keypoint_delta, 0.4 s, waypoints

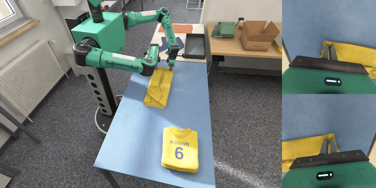R 65 894 1179, 4 100 -1, 23 0 97, 9. L 200 894 1147, -5 100 2, -23 0 -97, 5. Base. Camera 910, -6 72 69, 100 8 0

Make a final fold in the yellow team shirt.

R500492497500500498501499507 L499492498500500498502500507 B500500500
